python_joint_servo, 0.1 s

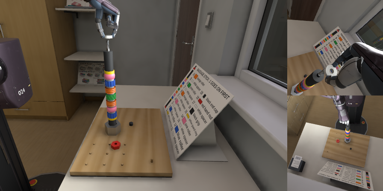R joints 144 36 -104 103 112 -70 49, 439 -43 423, -3 8 -100, 94 34 0, 13, tips 12 21 105, 12 56 105, 5 37 56, -8 34 50, -18 34 46. Torso joints 536. Base. Camera 450 -653 472, 17 90 -41, 98 -17 2
arm.servo_j([2.510, 0.636, -1.817, 1.804, 1.953, -1.228, 0.862])
arm.gripper.move(0.013)
arm.move_thumb(0.012, 0.021, 0.105)
arm.move_index(0.012, 0.056, 0.105)
arm.move_middle(0.005, 0.037, 0.056)
arm.move_ring(-0.008, 0.034, 0.050)
arm.move_little(-0.018, 0.034, 0.046)
torso.move(0.536)
base.move(0.000, 0.000, 0.000)

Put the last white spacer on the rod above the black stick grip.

arm.servo_j([2.504, 0.627, -1.818, 1.833, 1.937, -1.209, 0.900])
arm.gripper.move(0.000)
arm.move_thumb(0.013, 0.028, 0.103)
arm.move_index(0.013, 0.049, 0.104)
arm.move_ring(-0.008, 0.035, 0.050)
